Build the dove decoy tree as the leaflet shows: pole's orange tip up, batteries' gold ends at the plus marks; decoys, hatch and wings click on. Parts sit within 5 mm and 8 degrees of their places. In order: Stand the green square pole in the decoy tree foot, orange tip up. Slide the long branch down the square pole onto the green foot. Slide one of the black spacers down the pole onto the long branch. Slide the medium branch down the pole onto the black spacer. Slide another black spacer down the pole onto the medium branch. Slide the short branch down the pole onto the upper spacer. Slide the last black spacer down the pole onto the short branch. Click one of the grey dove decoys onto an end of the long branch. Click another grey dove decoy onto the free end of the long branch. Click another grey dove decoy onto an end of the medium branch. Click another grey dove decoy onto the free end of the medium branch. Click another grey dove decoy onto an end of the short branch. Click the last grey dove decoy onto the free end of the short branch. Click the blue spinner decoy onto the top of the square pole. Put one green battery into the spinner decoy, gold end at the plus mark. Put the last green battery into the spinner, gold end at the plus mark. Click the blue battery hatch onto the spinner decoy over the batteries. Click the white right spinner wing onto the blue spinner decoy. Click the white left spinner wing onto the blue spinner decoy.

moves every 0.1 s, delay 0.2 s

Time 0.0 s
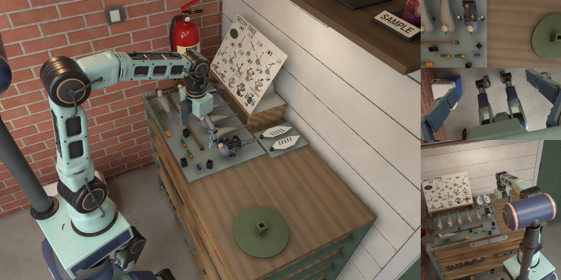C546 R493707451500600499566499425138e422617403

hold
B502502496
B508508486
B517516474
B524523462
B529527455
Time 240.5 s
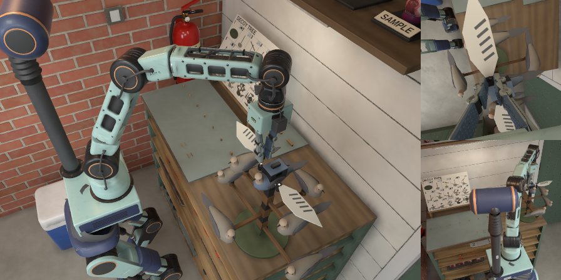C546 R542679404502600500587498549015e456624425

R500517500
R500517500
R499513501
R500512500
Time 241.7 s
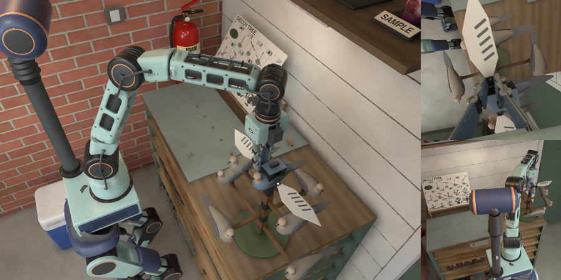C546 R541688404502600500587499549015e455624426

R501492499
R500491500
hold
hold
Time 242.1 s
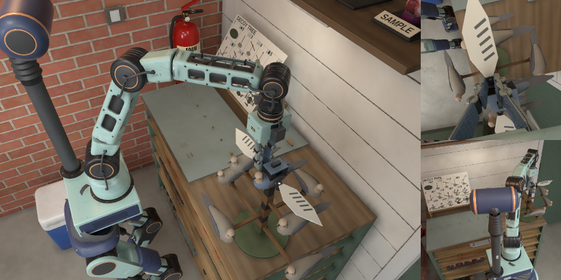C546 R542686404501600499587499549015e456624426

hold
R500503500500499500500
R500506500500499501500
R500504500
R500501500500500500512
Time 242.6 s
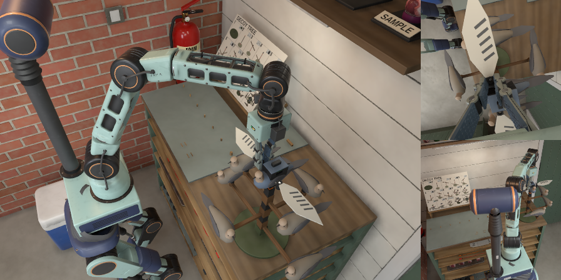C546 R542688404501600499587500549015e456624426

hold
hold
hold
hold
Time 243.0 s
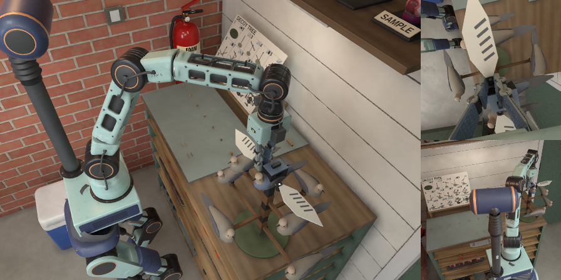C546 R542688404500600499587500550015e456624426

hold
hold
hold
hold
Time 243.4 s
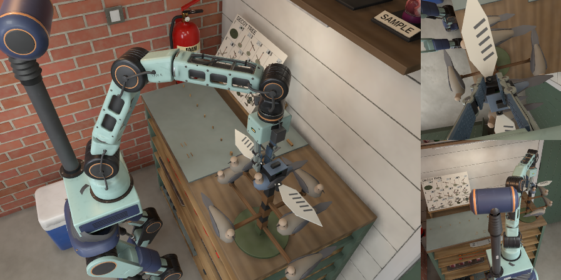C546 R542688404500600499587500549027e456624426

hold
R500488500
R499477500500500500540
R496473498500500500540
R491475496500500501540
R481475490500500501536
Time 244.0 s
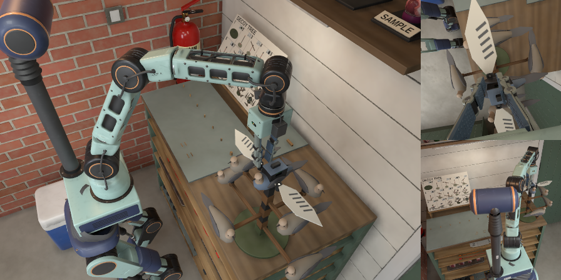C546 R541680404501600499587500550034e457624426

R470476485
R463478482
R460480481
R461483481
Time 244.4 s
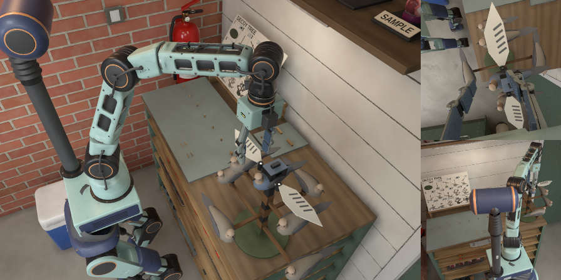C546 R527669397500600499587500549070e447620424

R461485481
R468490484
R478495489
R489498495
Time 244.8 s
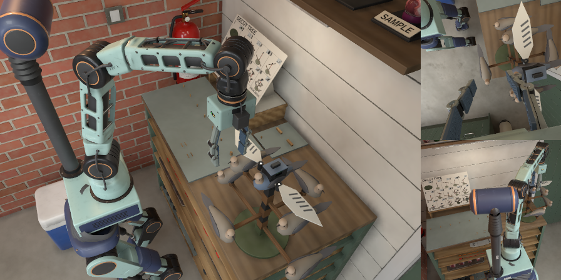C546 R513663390500600500587500549070e434617421

R497500499
hold
hold
hold
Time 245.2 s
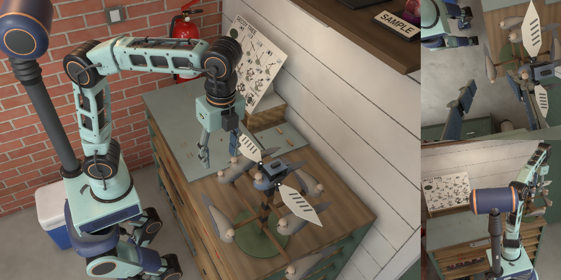C546 R510663389500600500587500549070e432617421

hold
hold
hold
hold
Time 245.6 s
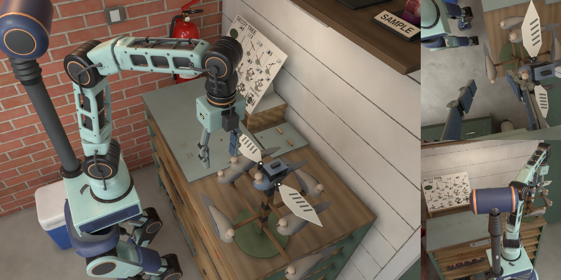C546 R510663389500600499587501549070e432617421

hold
hold
hold
hold
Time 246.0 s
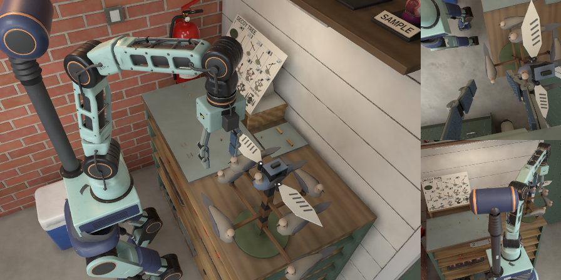C546 R510663389500600499587501549070e432617421

done
